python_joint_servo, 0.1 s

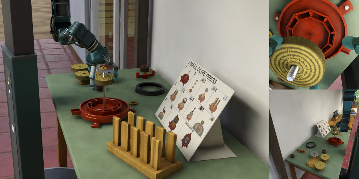R joints 94 -1 110 47 -99 121, 158 -283 179, 14 13 -98, -94 34 -9, 109, tips 0 -64 153, 51 30 153, -57 33 152. Torso joints 834. Base. Camera -460 -1731 723, 45 82 -35, 88 -47 3
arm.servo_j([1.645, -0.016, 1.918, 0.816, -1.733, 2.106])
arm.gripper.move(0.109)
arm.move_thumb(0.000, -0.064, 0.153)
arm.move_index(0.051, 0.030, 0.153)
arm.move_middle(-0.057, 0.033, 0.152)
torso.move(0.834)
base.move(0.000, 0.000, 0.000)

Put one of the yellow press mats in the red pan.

arm.servo_j([1.646, -0.030, 1.799, 0.805, -1.639, 2.006])
arm.gripper.move(0.094)
arm.move_thumb(0.000, -0.060, 0.153)
arm.move_index(0.051, 0.029, 0.153)
arm.move_middle(-0.053, 0.027, 0.154)
